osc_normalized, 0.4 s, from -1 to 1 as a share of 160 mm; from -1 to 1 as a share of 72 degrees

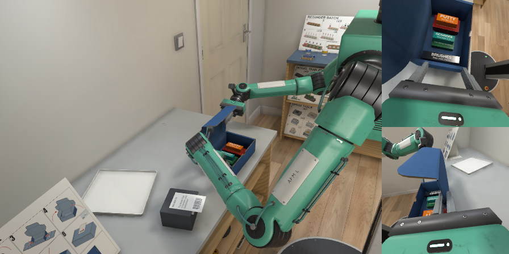R 593 -85 966, 3 95 -31, 100 -2 2, 8. L 520 121 897, -2 -60 -80, -100 2 1, 85. Base. Camera 59 956 1649, 49 -71 -52, -85 -53 -7

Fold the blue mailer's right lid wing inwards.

[-0.033, -0.074, 0.003, -0.033, 0.002, -0.005, 0.27, 0.000, 0.000, 0.000, 0.000, 0.000, 0.000, -0.55, 0.000, 0.000, 0.000]
